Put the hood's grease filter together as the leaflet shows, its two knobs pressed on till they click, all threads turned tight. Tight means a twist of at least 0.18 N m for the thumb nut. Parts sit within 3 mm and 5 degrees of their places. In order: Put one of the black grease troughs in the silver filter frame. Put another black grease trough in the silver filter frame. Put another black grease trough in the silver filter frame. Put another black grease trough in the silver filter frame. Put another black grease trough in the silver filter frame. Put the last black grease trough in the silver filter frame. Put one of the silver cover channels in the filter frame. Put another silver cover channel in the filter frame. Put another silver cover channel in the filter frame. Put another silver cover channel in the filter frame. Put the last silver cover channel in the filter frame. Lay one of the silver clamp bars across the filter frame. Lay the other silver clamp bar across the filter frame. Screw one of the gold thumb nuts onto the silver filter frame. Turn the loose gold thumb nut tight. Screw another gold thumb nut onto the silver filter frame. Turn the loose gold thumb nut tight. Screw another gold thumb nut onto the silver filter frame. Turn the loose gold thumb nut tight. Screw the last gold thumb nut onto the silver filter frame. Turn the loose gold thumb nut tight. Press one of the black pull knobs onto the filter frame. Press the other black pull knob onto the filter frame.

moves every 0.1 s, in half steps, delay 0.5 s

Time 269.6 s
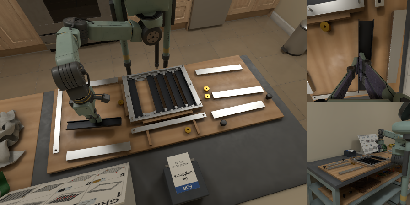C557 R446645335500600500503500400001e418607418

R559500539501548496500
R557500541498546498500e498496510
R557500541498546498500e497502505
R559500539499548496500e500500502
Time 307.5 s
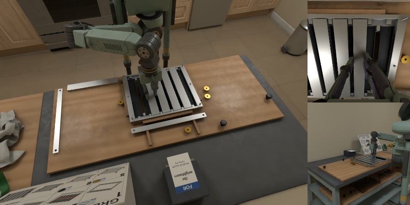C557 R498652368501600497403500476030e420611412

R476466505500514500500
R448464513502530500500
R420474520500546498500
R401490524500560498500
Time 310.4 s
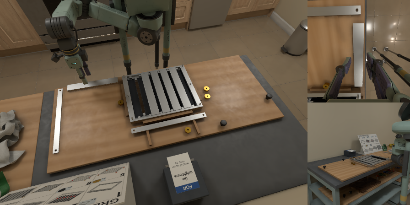C557 R422647386500600499479501598042e410609473

R500500500500500500484
R500500500
hold
hold
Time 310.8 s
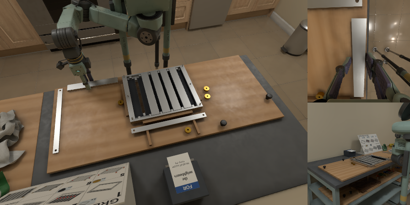C557 R422656386500600500479501598042e408616473

hold
hold
hold
hold
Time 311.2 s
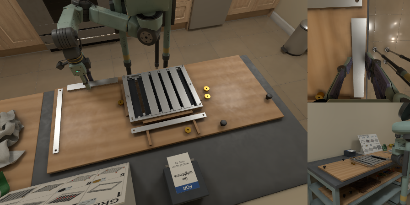C557 R422656386500600500479501598034e408616473

R500472500e507474497
R504444499500496500500e513450495
R526434491500482500500e515442487
R549444482500466502500e510456473
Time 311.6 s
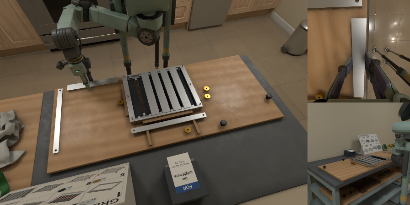C557 R422656386500600500479501598033e408616473

R564470479500454502500
R568490478498450500500
R569498476498450500500
R571500476498450500500
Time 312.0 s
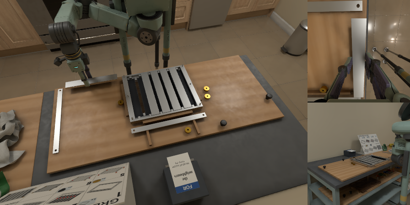C557 R424646385500600499474501596033e410607472

R571500476498450500500
R571500476498450500500
R569500476498450500500
R569500476498450502500
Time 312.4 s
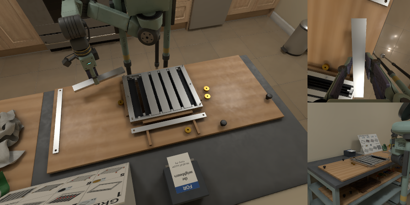C557 R436642381499600499446501584033e410605466

R569500476498450502500
R571500476498450500500
R571500476500450500500
R571498476498450500500
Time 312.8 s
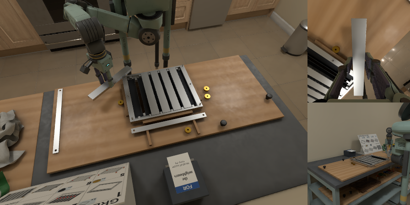C557 R453642375500600497416501554033e409606451

R571498476498450500500
R568502478498452500500
R560516480498458500500
R547528483498466500500
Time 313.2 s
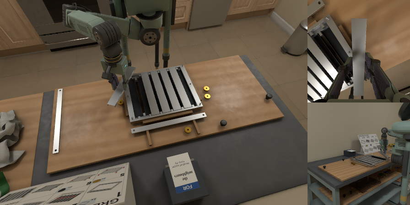C557 R468642370500600496402501519033e411607437

R524524491498482500500
R509512498500494500500
hold
hold
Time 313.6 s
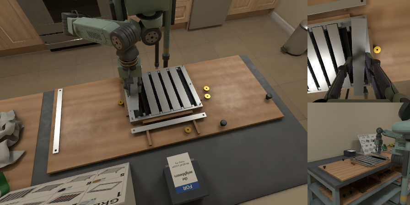C557 R483644365501600495401500484033e415608424

R498516500
R498528502
R497524505
R498512508
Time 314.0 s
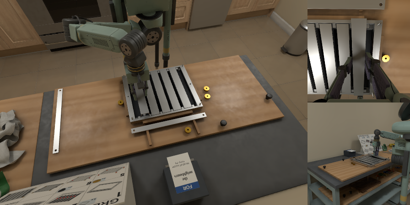C557 R486647364501600495403500475033e416609420

R501512504504502501500
R500516500508502502500
R502512500506500501500
R500506502502500500500
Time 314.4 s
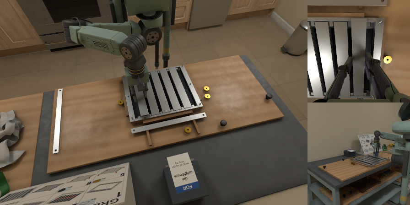C557 R485651364501600496403500476034e415611421

hold
R500506502
R500504502
R500494500498500500500
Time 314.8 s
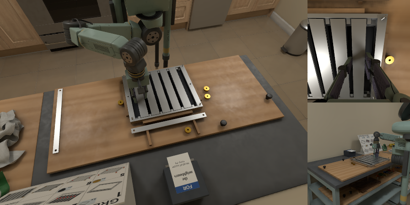C557 R486653364500600499403500476033e416612419

R500484500496500499500
R500474498494500499500
R500472498494500499500
R500480498
R500488498
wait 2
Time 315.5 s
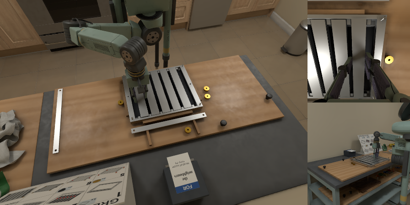C557 R486651364501600497403500476033e416611420

hold
R500514502498500500500
R500528502
R499524504498500498500
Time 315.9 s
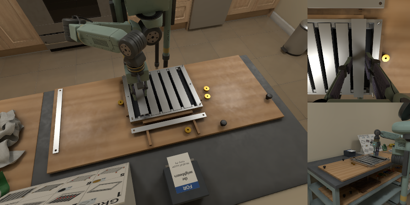C557 R486647364501600495403500476033e416609421

R501512506
R499510504504500501500
R500516500510502502500
R500512500
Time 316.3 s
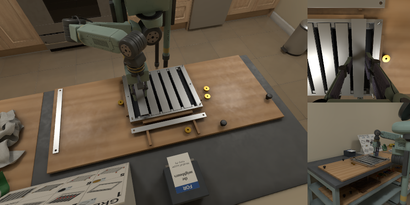C557 R486649364501600494403500476033e416610421

R500506502502500500500
hold
hold
R500494500498500500500
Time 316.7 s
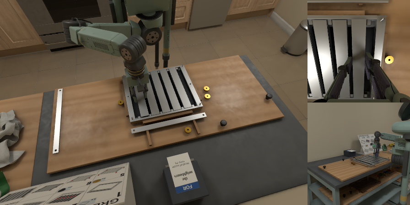C557 R486653364501600498403501476033e416612420

R500484500496500499500
R500474498494500499500
R500472498494500499500
R500480498496500499500
R500488498498500500500
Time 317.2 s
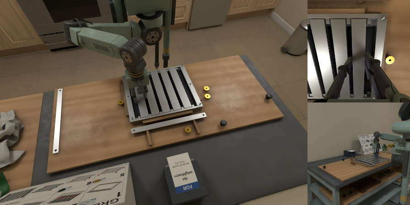C557 R486653364501600498403501476033e416612420

hold
hold
hold
R502516500
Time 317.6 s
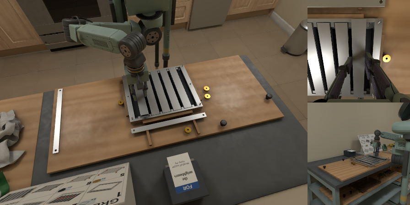C557 R486648364502600495403501476033e416610421

R502528500
R499524504
R498512508500500500500
R499512506506500501500e502510490
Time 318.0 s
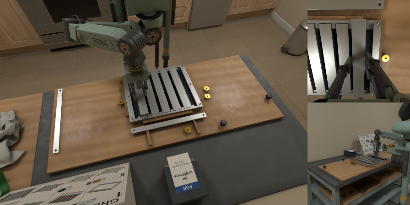C557 R486647364502600494403501476033e416610421

R500516500512500503500
R500512500
hold
hold
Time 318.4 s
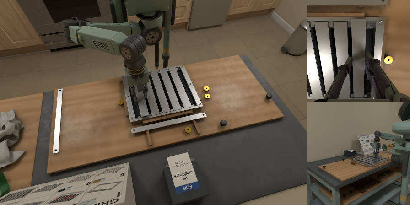C557 R486651364502600494403501476033e415611422

R500500500
hold
hold
hold
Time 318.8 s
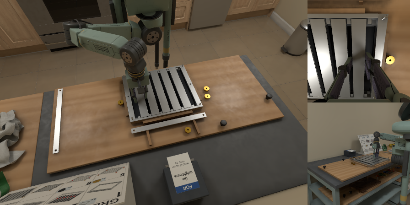C557 R486653364501600499403501476033e416613419

R500502500500500500510
hold
R500500500
R502486500
R494468499502500500486e505476505
R477454491e506452522
R454456478500500500500e502458529
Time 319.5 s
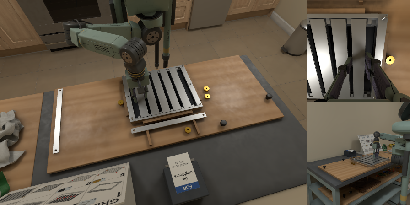C557 R486653364501600499403501476039e416613419

R428474466
R412492461
R407500458
R405500457e495490522
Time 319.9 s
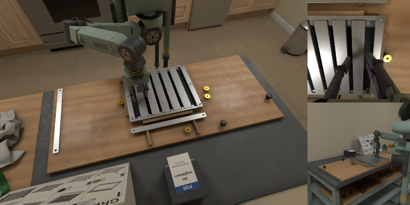C557 R484647364501600500403501476040e417607421

R407502456e500480518
R405500455
R407500458
R407502458
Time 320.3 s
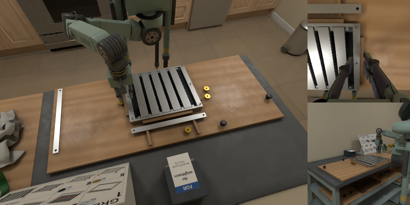C557 R466644356502600500403502476030e414608426

R407502456499500504500
R407500456
R405500455
R405500455
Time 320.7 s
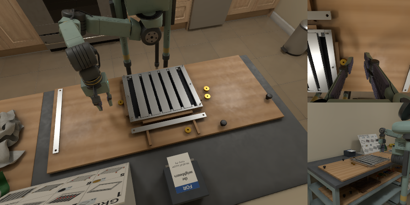C557 R448644347502600500403502476030e414606428

R407500456
R409502456
R419502460
R435500468
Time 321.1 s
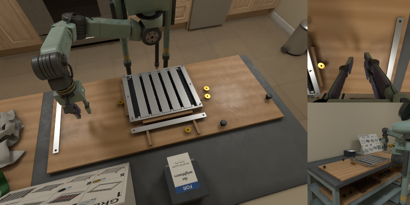C557 R428644338501600501403501476030e415607425

R461500481
R488500491
hold
hold
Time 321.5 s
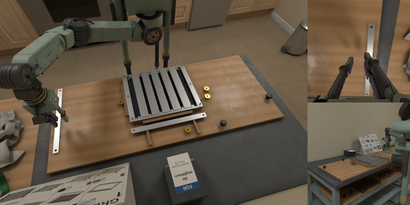C557 R407644328501600501403502476030e420609413

hold
hold
R500518500
R500536500
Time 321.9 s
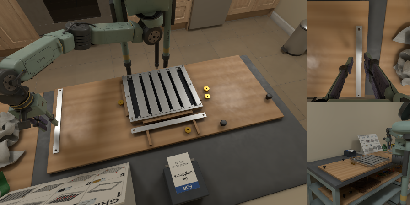C557 R401644326501600500403501476030e423609409

R500548500
R502546500
R502540500
R500532500
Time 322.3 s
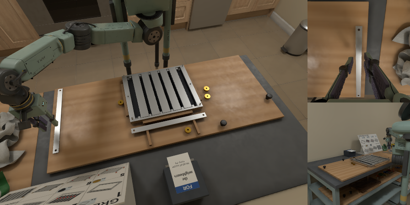C557 R402645326500600500403500476030e422609410

R500518500
hold
hold
R500500500500500500482
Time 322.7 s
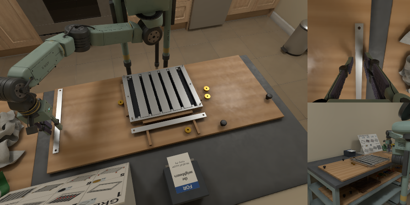C557 R402655326500600500403500476030e419614412

hold
hold
hold
hold
hold
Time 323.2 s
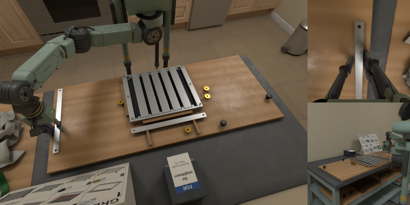C557 R402657326500600500403500476030e419615412

hold
hold
hold
hold
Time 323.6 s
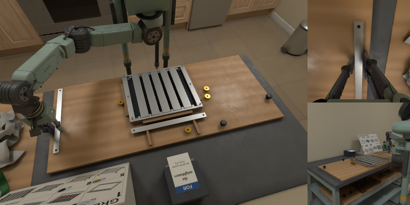C557 R402657326500600500403500476022e419615412

R500472500
R506448501500504500500
R536440506500518502500
R567452512500532500500
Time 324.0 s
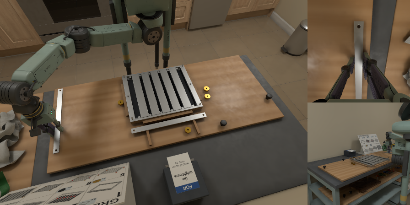C557 R402657326500600500403500476021e419615412

R590470517500542500500
R598490519500546498500
R602500520502546498500
R604500520502548498500
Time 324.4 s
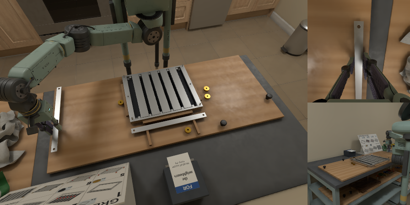C557 R403650326500600500402500479021e420611412

R602500520500548498500
R604500520500548498500
R604500520500548498500
R606500519500548498500
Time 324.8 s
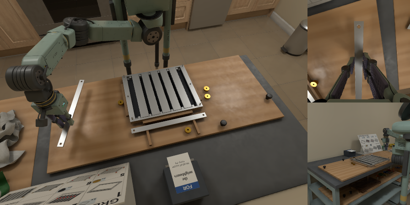C557 R420645329499600499400499506021e419608417

R606500519501548496500
R604500518503550497500
R604500520502550498500e523482476
R604500520500548498500e520504465
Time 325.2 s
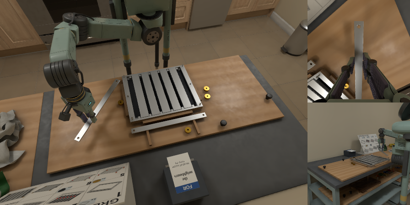C557 R444645334499600499410499544021e420603419

R606500519500548498500e521506461
R601500517500546498500e524512454
R592502518500542498500e527504459
R581504515500538498500e529490469
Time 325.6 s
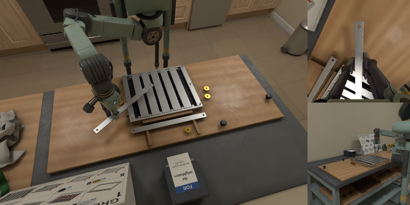C557 R467645338499600500432500574021e424598415

R551504511500524498500
R518506504500508498500
hold
hold
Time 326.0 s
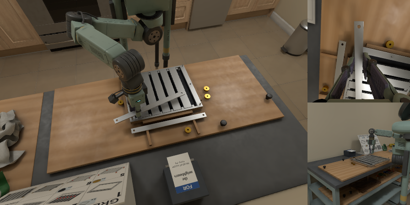C557 R489645342499600499462501593021e429599407

hold
hold
R503500497
R508502493
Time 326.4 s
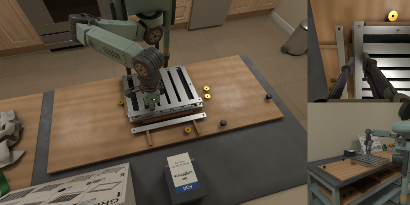C557 R498646344500600500476500597021e432598404

R508502491500502500500
R506504491
R505506495500500500500
R502508498
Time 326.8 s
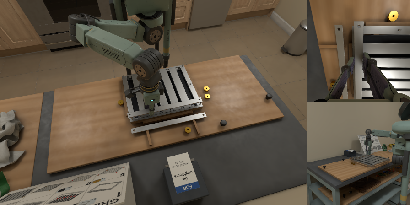C557 R498646343500600500476500597021e432598404

R500510500
R500510500
R500510500
R500510500
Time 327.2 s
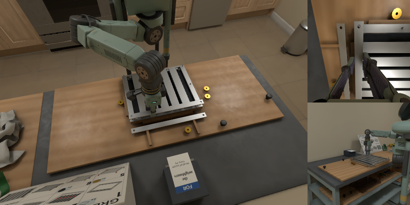C557 R499647342500600500476500597021e433598402

R500510500
R500510500
R500508500
hold
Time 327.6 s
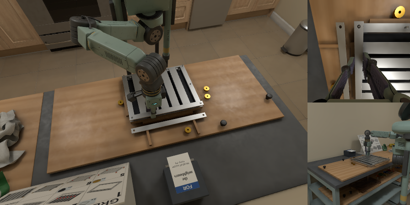C557 R499649342500600500476500597021e433598402

hold
R500500500500500500510
R500500500500500500509
hold
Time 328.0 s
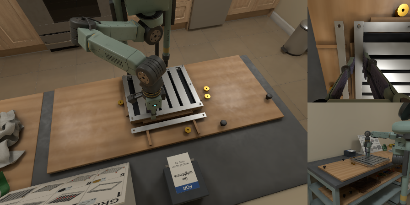C557 R500652342500600500476500597021e433599402

hold
R500496500
R500484500
R504472501500492500496
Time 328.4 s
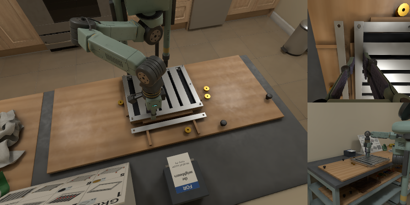C557 R499652342500600500476500597028e433599402

R515464499500464500500
R523468497500436500500
R529480496500418500500
R535492497500408500500
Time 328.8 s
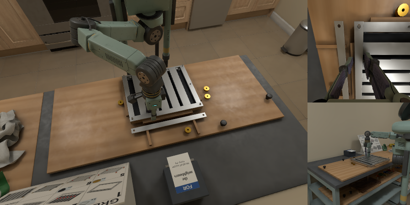C557 R499650342500600500476500597030e433599402

R536498495500404502500
R536500495500402502500e524532462
R536500495500402500500
R536502495500402500500
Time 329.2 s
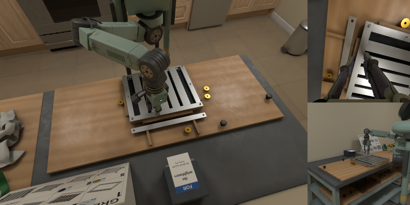C557 R504644341500600500439500579026e436600399

R536500495500402500500e525502479
R537500498500400500500e526494483
R535500497500404500500
R536500495500404500500e527504481
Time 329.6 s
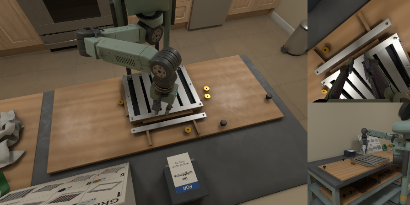C557 R512644340500600500402500519026e440606391

R536500495500400500500e528492485
R535500497500400500500e526500483
R535500497500402500500e527510479
R536502495500406500500e527494487
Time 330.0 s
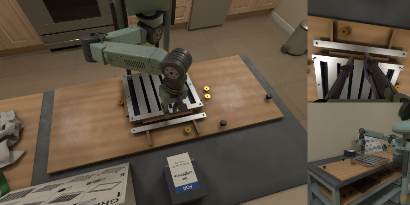C557 R519644340500600500414500449026e446607386

R534500495500412500500e524490491
R525498497500428500500
R515500499500456500500
R506502499500482500500
